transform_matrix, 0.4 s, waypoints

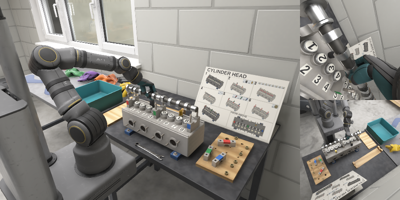R 435 49 984, -6 -37 -93, 99 -16 0, 0, tips 13 42 100, 19 47 102, 6 46 103. Base. Camera -242 -577 1433, 66 61 -44, 66 -75 -5
matrix: 0.149 0.987 -0.062 0.435 0.915 -0.162 -0.370 0.049 -0.375 -0.002 -0.927 0.984; gripper: 0.000; thumb: 0.013 0.042 0.100; index: 0.019 0.047 0.102; middle: 0.006 0.046 0.103
base: 0.000 0.000 0.000

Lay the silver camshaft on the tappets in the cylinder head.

matrix: 0.150 0.987 -0.057 0.435 0.910 -0.161 -0.383 0.049 -0.387 0.006 -0.922 0.978; thumb: 0.021 0.076 0.070; index: 0.017 0.029 0.093; middle: 0.004 0.026 0.091
